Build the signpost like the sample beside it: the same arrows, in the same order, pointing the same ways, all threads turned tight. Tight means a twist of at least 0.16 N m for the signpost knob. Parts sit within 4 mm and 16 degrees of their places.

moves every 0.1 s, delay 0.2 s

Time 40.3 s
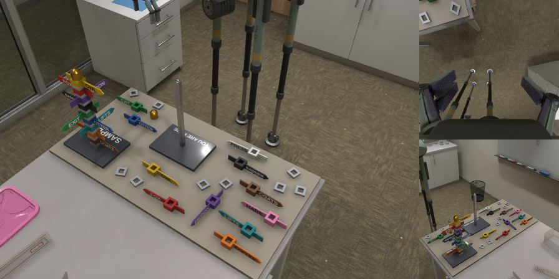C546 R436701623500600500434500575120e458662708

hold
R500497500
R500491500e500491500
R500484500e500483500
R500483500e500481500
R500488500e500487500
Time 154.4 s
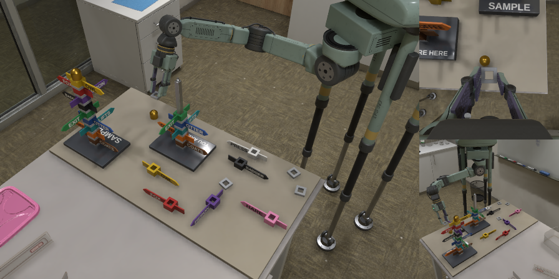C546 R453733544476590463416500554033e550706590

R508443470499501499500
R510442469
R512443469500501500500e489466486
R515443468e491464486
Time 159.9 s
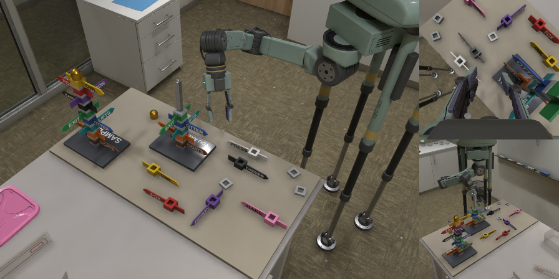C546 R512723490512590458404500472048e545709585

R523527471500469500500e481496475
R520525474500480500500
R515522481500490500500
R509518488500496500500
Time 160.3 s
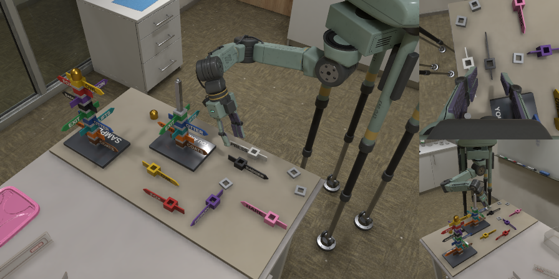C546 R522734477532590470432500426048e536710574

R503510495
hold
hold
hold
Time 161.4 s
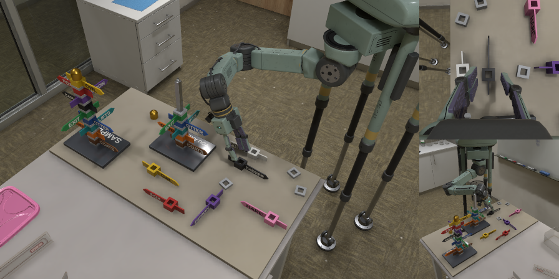C546 R527743472535590474439500420048e534715569

R499514500
R500508500500500500477
hold
R500502500
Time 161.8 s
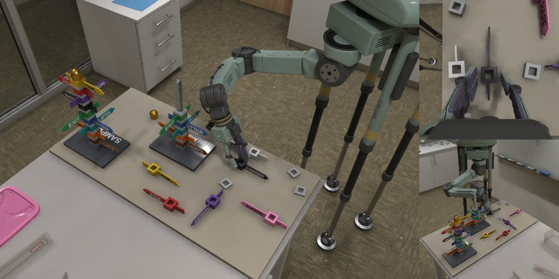C546 R527751472535590474439500420048e536719570

hold
hold
hold
hold
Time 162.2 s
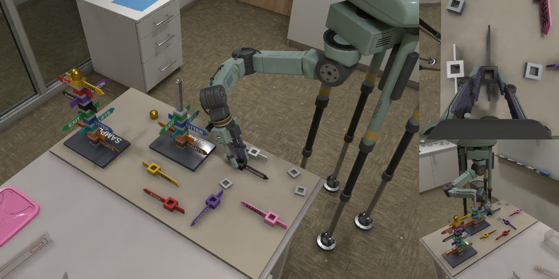C546 R527753472535590473439500420034e537720570

hold
R499489498
R498476495
R495460489500503500500e487476491
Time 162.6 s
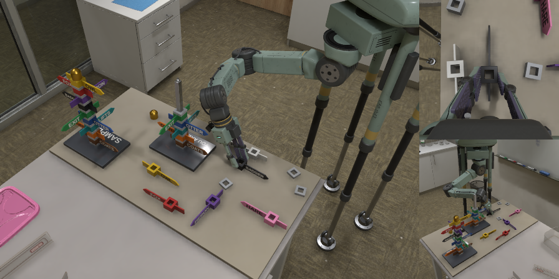C546 R527753472535590473439500420033e537720570

R492450484499507500500e485470488
R489443480499517500500e486467488
R488444478500527500500e490467493
R487448478500535500500e494464499
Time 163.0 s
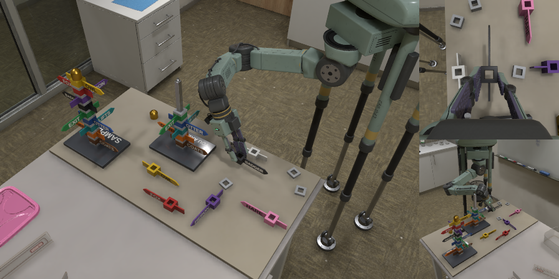C546 R525738468534590472436500423033e532712566

R486452480499540500500e497462500
R485456482499543500500
R485458483499544500500e500458498
R484460484499544500500e501454495
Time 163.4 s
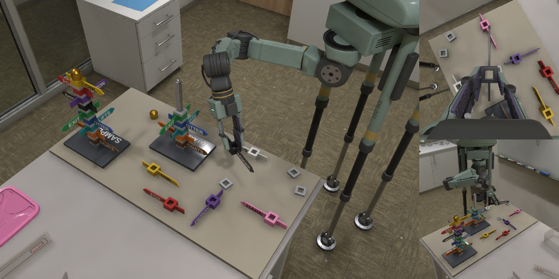C546 R519717459517590460409500460033e529697564

R482460485499544500500e502449489
R480460486499544499500e504446484
R478460486499544500500e505446478
R475461488500544500500e504453472
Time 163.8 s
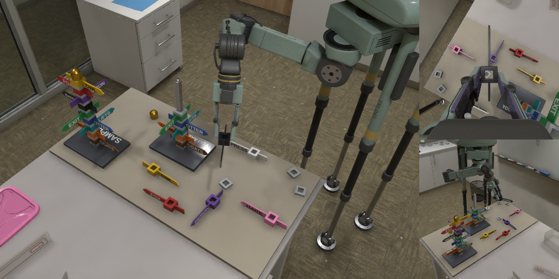C546 R513702454494590457401499513033e529678562

R473463491500544500500e499468464
R469466496500545500500e496479459
R466469501500545500500e499479461
R464473510500545501500e505474468
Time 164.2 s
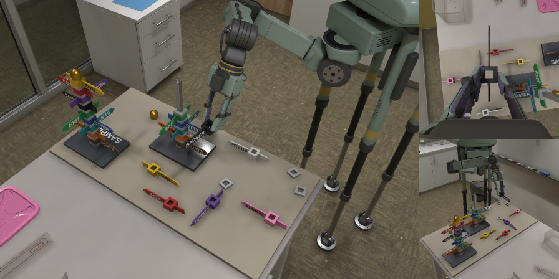C546 R502684448468590470432500574033e530659551

R464477519500545501500e509473475
R468485530500544501500e509479485
R473491540500543500500e508484493
R480496551500540500500e507490506
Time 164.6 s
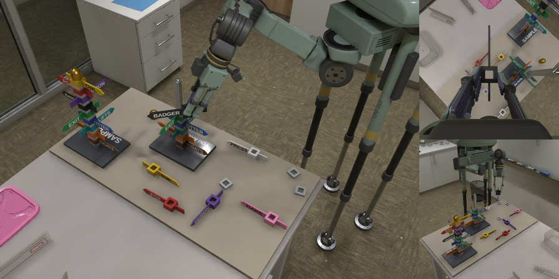C546 R490673450457590492481500598033e531650537

R486500556500535500500e507494517
R492502557501526500500e507498527
R498504551501516500500e508500531
R501504540501508500500e508501530
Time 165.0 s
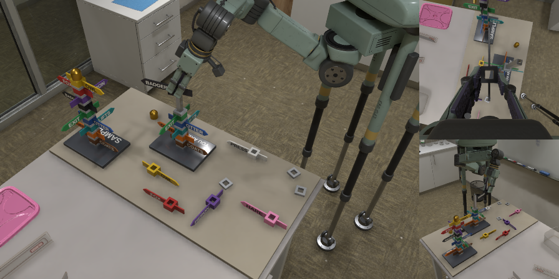C546 R480670471460590518544501590033e534645539

R502503530
R502501516
R501501506
hold
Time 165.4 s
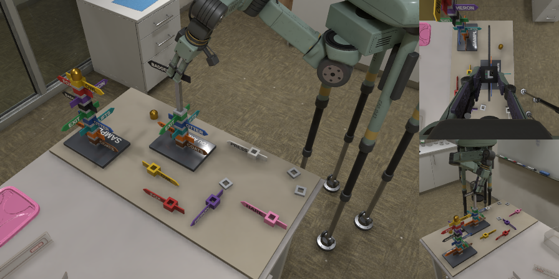C546 R480671488463590525557500582033e537645551

hold
hold
hold
hold
R500505500
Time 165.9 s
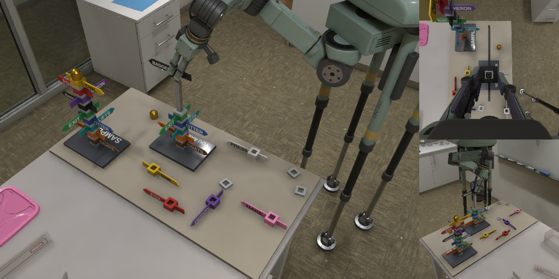C546 R480671489464590525557500582033e538645552

R500511500499501500500
R500515500
R500516500
R500517500
R500520500
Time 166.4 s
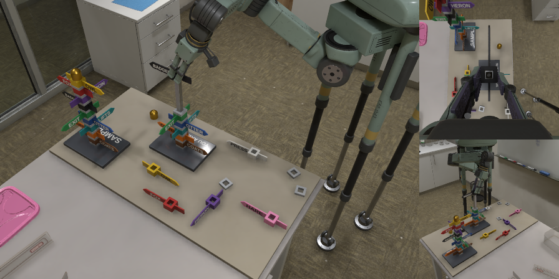C546 R480675489464590525558501582033e537647553

R500527500e497509505
R500533500e496511506
R500540500e495515507
R500541500e494518507
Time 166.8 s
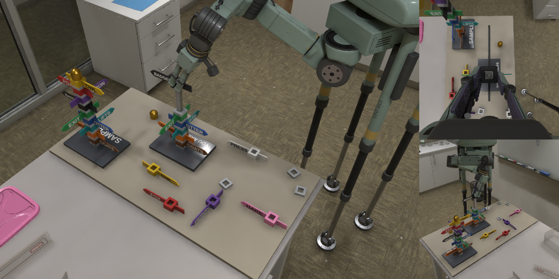C546 R480683489464590525558501582033e536651555

R500538500e494517505
R500531500e495514504
R500520500
R500512500500500500515
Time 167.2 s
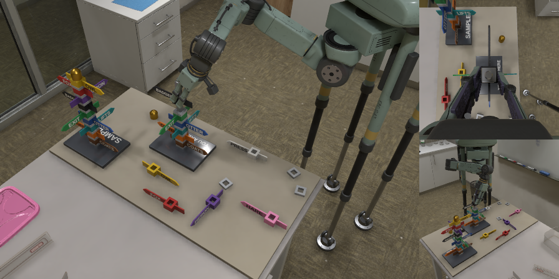C546 R480698489464590525558500582033e533658558

R500506500
hold
hold
hold
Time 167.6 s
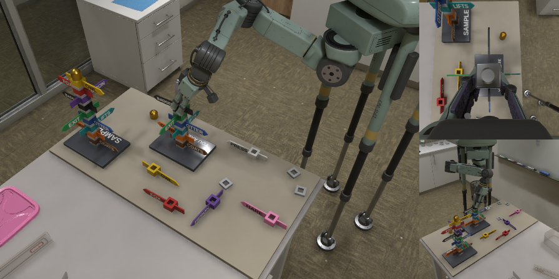C546 R480706489464590525558500582038e532661559

hold
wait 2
R503490497
R507480493
R516473484
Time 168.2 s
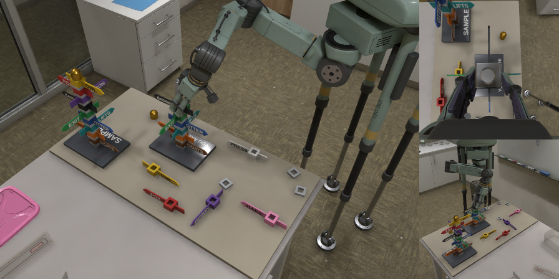C546 R480706489464590525558500582048e532661559

R523476474500498500500e500484481
R527493463500491500500e497491479
R528512457500482500500e493502482
R525527460500472500500e491514492
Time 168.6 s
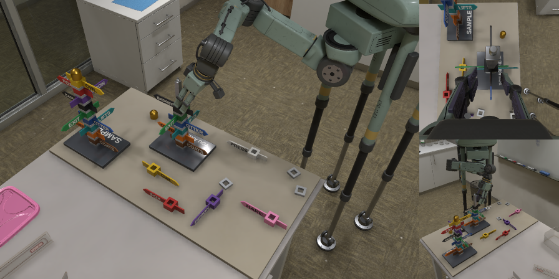C546 R486697483464590524557501582048e532656554

R522532467500465500500e492520503
R522537473500462500500e493526511
R522540476500461499500e494530515
R522542479500460499500e496532518
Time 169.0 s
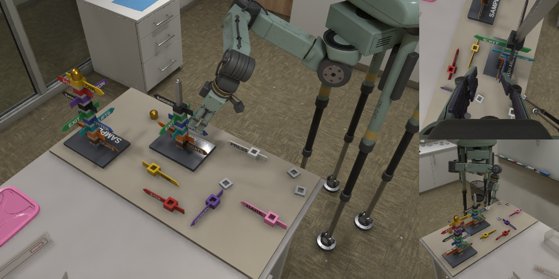C546 R496705467457590511525500597048e529660550

R522540483499461500500e498534518
R525539484499463500500e499533518
R526539484499466500500e499532512
R526537486500474500500e498526506
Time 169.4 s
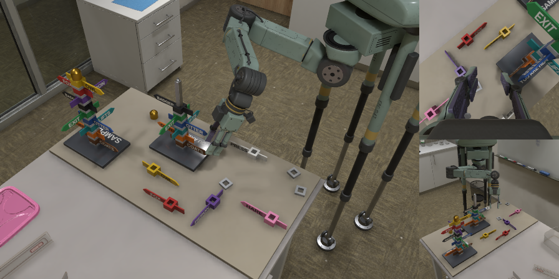C546 R505722458458590487470500595048e528672556

R523532489500483499500e498518500
R517526492500491499500
R509519495
R504510498
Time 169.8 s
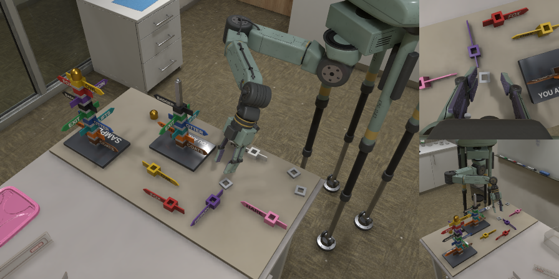C546 R514735453465590473438500579048e527683559

R501504500
hold
hold
hold
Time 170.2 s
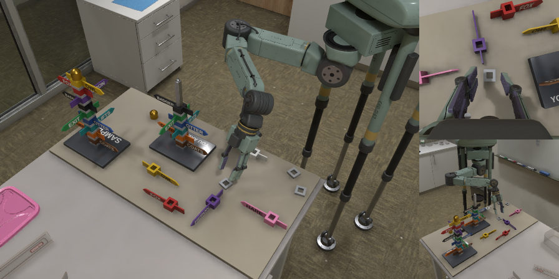C546 R518742451467590471434500575048e526685558

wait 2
R500511500
R500522501
R500527501
R500522500
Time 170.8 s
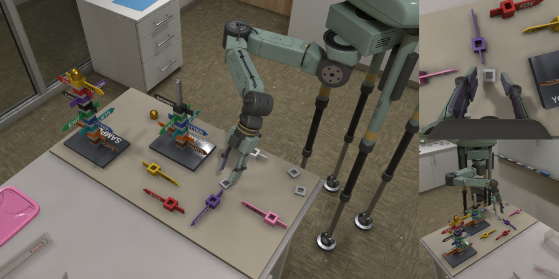C546 R518743451467590471434500575048e526686558

R500515500
R500508500500500500476
R500504500
Re499498500
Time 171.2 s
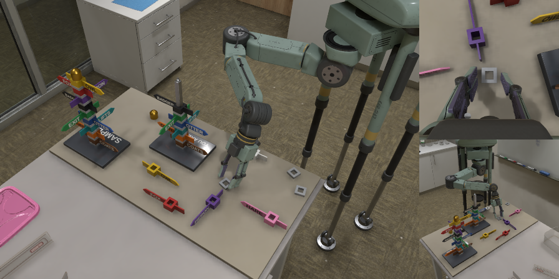C546 R518753451467590471434500575048e526692558

hold
hold
hold
hold
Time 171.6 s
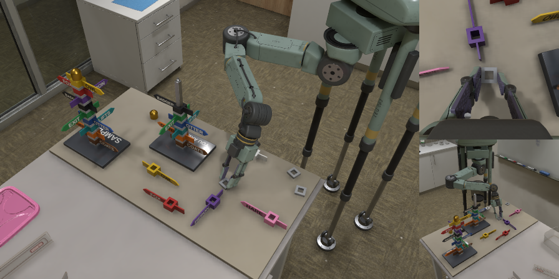C546 R518753451467590471434500575034e526691558

hold
hold
R499487502
R496474504
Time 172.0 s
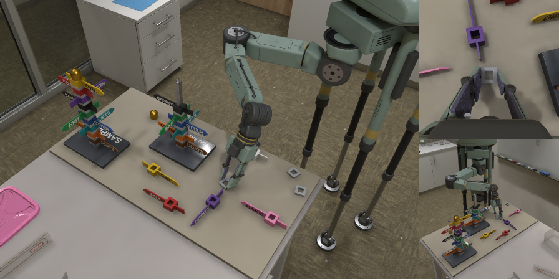C546 R518753451467590471434500575033e526692558

R492459509500502500500
R488451514500505500500e507472512
R485444519500512500500e508466511
R483442521500519500500e508465506
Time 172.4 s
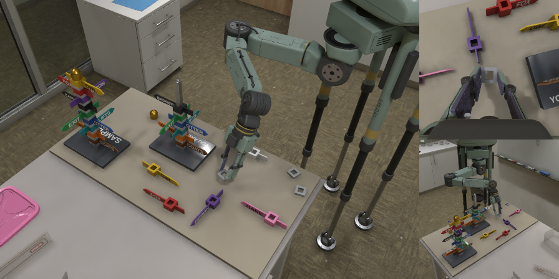C546 R516741454467590471436500577033e527687561

R482443522500526500500e507464500
R482444523501530500500e507462496
R482445524501532500500e508461493
R481445525500532500500e510462492
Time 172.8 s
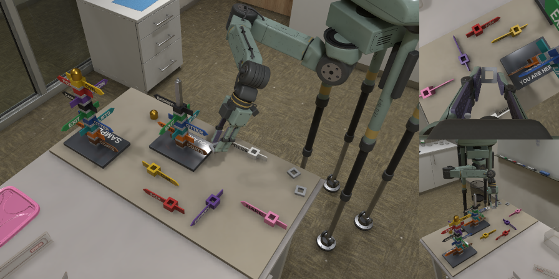C546 R509718463460590482460501592033e530673564

R480445526500533500500e511463492
R480446526501532500500e512463490
R480446527501532501500
R479448528501531501500
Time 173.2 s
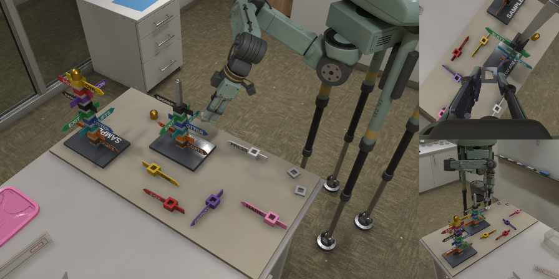C546 R501695473457590501504501600033e534658562

R477451530500529500500
R474455530500525500500e511476491
R470469525501518501500e507484491
R468485517501511501500e501493491
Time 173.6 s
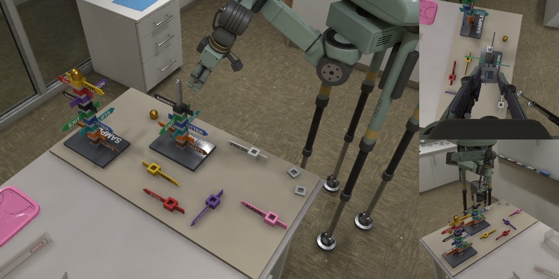C546 R493674485462590519545500589033e539646557

R473504505
R482512497500501501500
R492510495
hold
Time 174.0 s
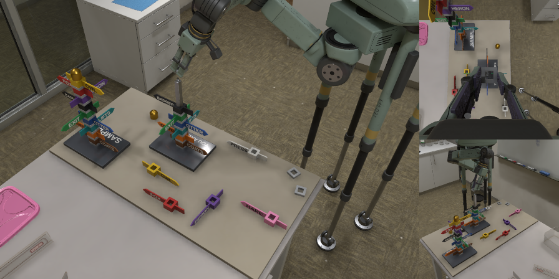C546 R481670491465590525557500582033e540642554

R500501499500500500500
hold
hold
hold
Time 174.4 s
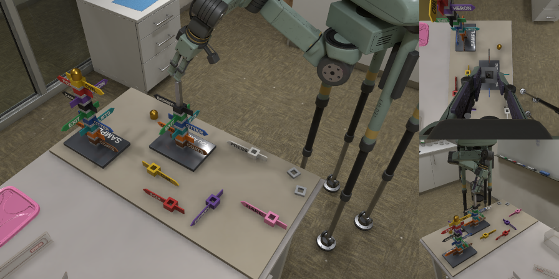C546 R480671489464590525557501582033e538644553

hold
hold
hold
R500501500
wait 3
R500507501
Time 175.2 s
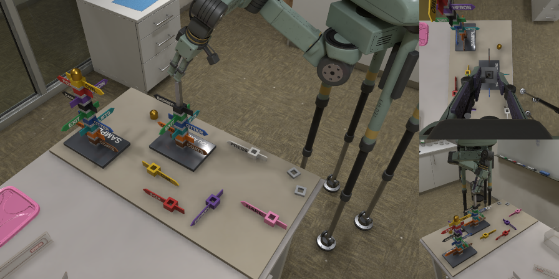C546 R480672489464590525557500582033e538644553

R500513501
R499516501
R499515500
R500518500
R500523500e498507505
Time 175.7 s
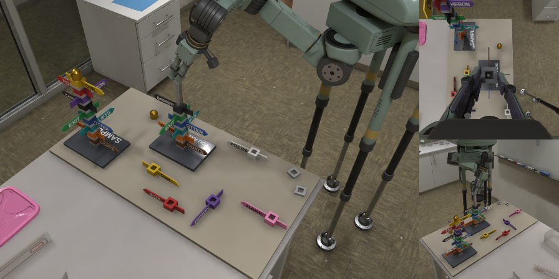C546 R480676490464590525557500582033e538646554

R500532500e497510506
R500539500e495515507
R500541500e494517507
R500536500
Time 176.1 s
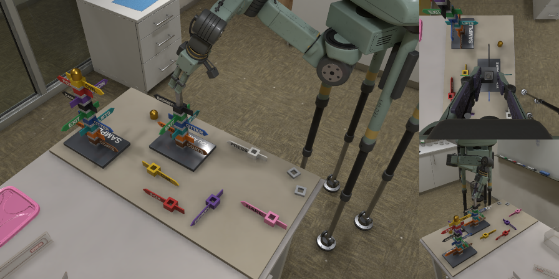C546 R480685490464590525557500582033e536649556

R500525500
R500514500500499500515
R500507500
R500503500500500500500
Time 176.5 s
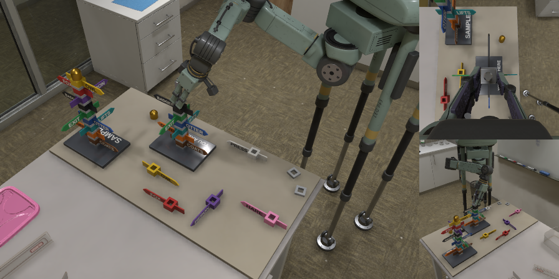C546 R480700490464590525557500582033e534655558

hold
hold
hold
hold
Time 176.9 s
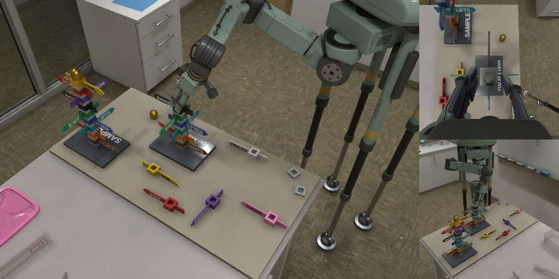C546 R480702490464590525557500582048e534656559

hold
R504489498
R509479493
R519476480500498500500e501485486
R527483467500493500500e499487481
R528496462501479500500e497497488
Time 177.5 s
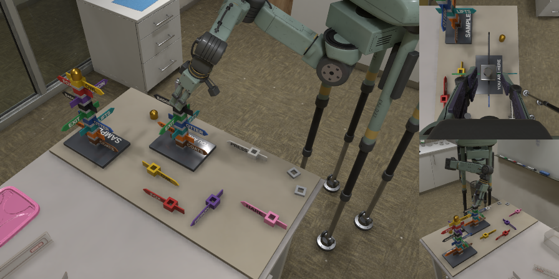C546 R481698489464590525557500582048e534655558

R525508462500465500500e496509501
R519513469500456500500e496518513
R516512474500452500500e497524520
R512510478500451500500e497529522
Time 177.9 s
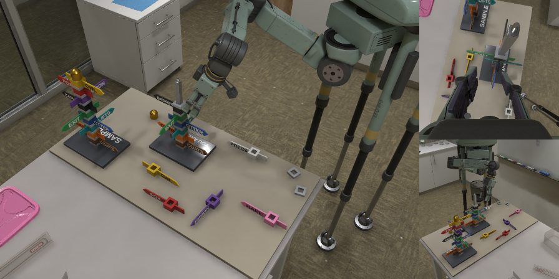C546 R492695474458590515534500594048e533653553

R511509480500451499500e497531521
R510509482499453499500e496533517
R511509481499452500500e495535513
R511508481500452500500e494535507
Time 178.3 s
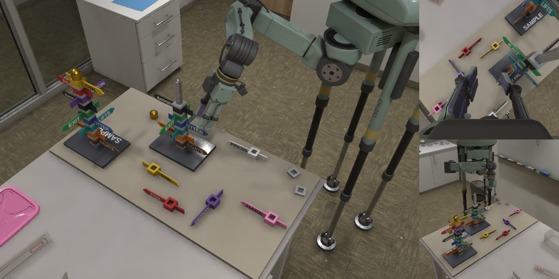C546 R497699466457590490475499597048e532663561

R510507481500452500500e492533498
R510506480500452500500e490531490
R508507480500452500500e489527484
R505509481500452500500e487525476
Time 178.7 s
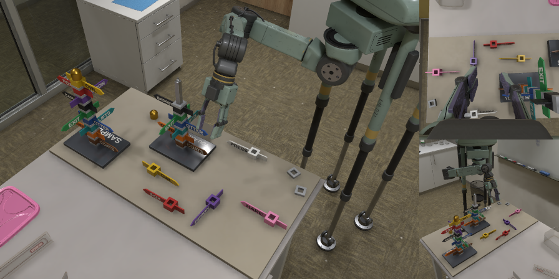C546 R502702457477590463415500553048e530677564

R502512482500451500500e487522470
R501514484500452500500e487519466
R500516486500452501500e489515463
R500517487499451501500e490511458
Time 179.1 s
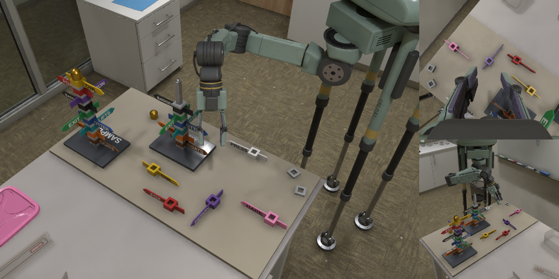C546 R504706449506590457401501488048e525687555

R500518488500452501500e492504457
R501518489500452501500e494491457
R501518489500452501500e497476458
R500518489500451500500e500466456
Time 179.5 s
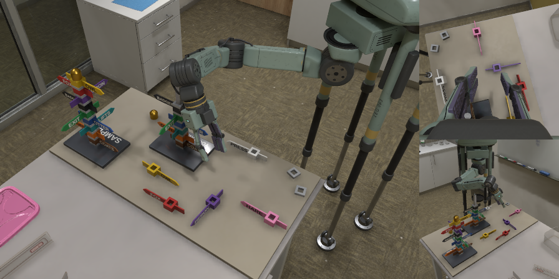C546 R504713444532590470431500428048e520692538

R500518490500453500500e504465454
R499518490500452501500e508469451
R499519489499451501500e510476449
R499521488499453501500e510489449
